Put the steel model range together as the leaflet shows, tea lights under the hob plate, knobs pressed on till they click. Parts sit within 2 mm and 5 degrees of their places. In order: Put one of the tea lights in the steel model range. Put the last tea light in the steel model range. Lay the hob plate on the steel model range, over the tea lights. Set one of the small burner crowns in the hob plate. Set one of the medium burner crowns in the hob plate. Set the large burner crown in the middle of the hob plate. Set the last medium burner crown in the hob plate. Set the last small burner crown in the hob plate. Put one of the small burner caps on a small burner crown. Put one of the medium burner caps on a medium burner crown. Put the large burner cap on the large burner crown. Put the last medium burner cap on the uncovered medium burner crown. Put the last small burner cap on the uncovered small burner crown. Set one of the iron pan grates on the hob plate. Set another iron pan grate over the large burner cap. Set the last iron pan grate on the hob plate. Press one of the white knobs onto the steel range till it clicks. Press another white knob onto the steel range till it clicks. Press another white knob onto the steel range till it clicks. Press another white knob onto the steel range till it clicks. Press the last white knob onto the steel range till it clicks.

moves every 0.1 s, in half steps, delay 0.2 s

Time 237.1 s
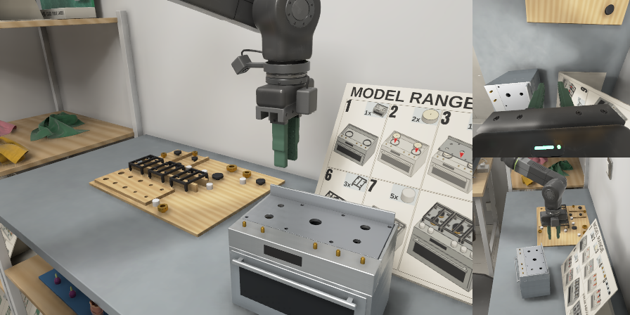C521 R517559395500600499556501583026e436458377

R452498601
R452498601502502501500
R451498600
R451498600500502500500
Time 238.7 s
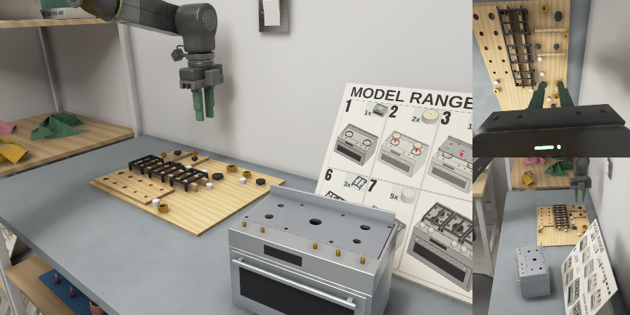C521 R477563482500600499561501579026e416473420

R462564575
R473574553
R485574532
R494558513
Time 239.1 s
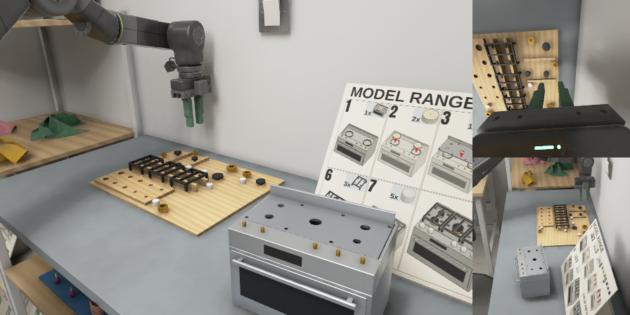C521 R468574501500600500562500578026e412488432

R497540503
R500518497
hold
hold
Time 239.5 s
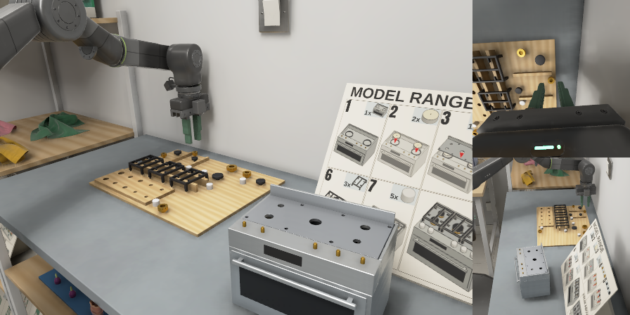C521 R466587506500600500562500578026e412497436

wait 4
R501498498
hold
R500500497
hold
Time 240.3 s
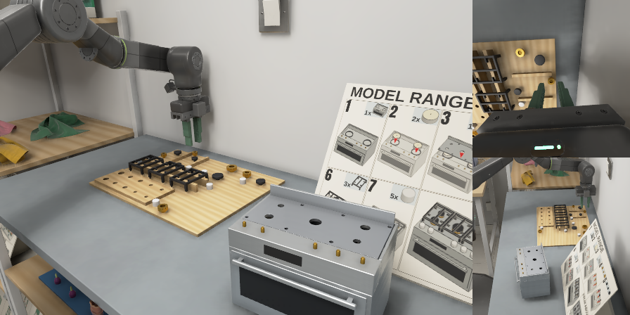C521 R466588506500600500562500578026e412498436

hold
R500506497
R500514497
R498526496
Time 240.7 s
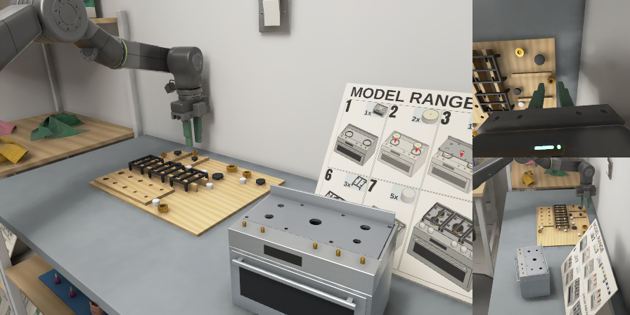C521 R466588506500600500562500578026e413498436

R497530497
R498528499
R498518499
R500508497
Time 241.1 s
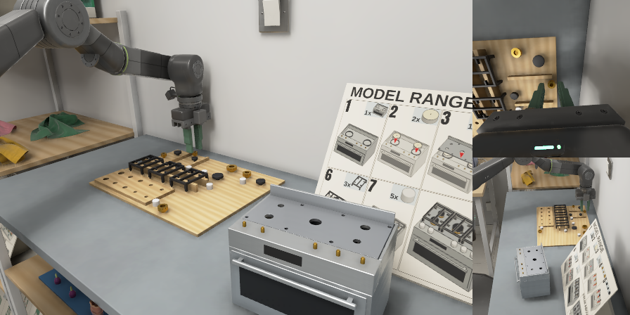C521 R466594505500600500562500578026e413500437

hold
hold
R498498499500500500483
hold
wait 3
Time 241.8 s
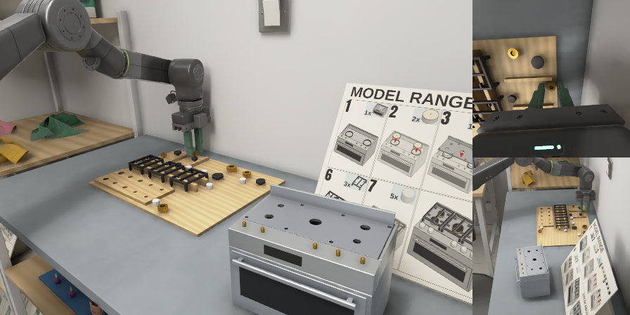C521 R466596505500600500562500578026e413502437

hold
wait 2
R498484499
R500466497
R501440493
